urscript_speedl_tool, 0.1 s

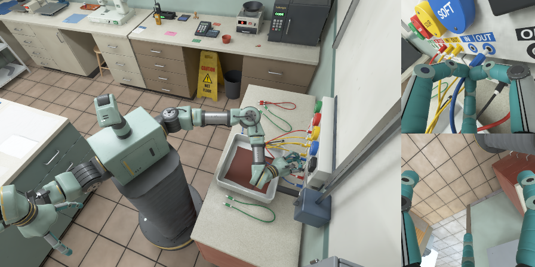R -506 691 169, 0 100 0, 99 0 11, 142, tips 0 -82 147, 71 41 147, -71 41 147. L 398 920 527, 88 11 47, 47 0 -88, 2, tips 0 11 131, 9 -1 135, -7 0 135. Base. Camera 1132, -6 79 61, 100 8 0

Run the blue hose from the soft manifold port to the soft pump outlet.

speedl(in_tool([0.000, 0.000, 0.000, 0.00, 0.00, 0.00]), a=5) # right
rq_move(0) # right
set_thumb([0.000, 0.000, 0.000]) # right
set_index([0.000, 0.000, 0.000]) # right
set_middle([0.000, 0.000, 0.000]) # right
speedl(in_tool([0.000, 0.021, 0.017, -0.05, 0.03, -0.04]), a=5) # left
rq_move(255) # left
set_thumb([0.000, 0.000, 0.000]) # left
set_index([0.000, 0.000, 0.000]) # left
set_middle([0.000, 0.000, 0.000]) # left
set_base([0.000, 0.000, 0.00])
